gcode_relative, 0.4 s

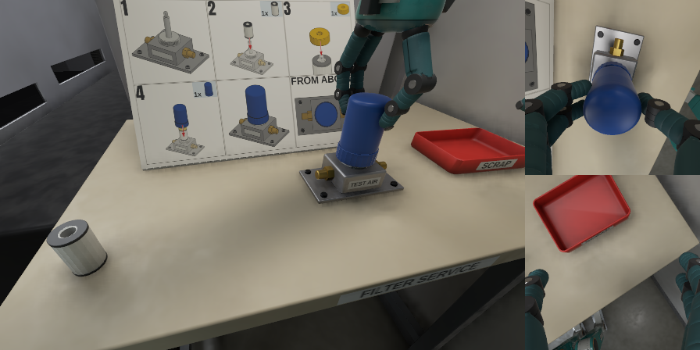R 442 -393 138, 35 -13 -93, -32 -95 1, 126, tips 0 -75 146, 12 74 147, -12 74 147. L 488 -141 118, 0 -1 -100, -93 -36 1, 43, tips 0 31 145, 12 -28 146, -12 -30 146. Base. Head 0 35. Camera 195 -1 220, 82 0 -58, 0 -100 0

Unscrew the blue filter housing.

T2 G91 G1 X0.1 Y-0.6 Z0.2 A0.1 B0.4 C47.0 S28.0
T2 M100 (thumb) 0.0 1.3 0.2
T2 M100 (index) 0.0 -1.7 0.0
T2 M100 (middle) 0.0 -2.6 0.5
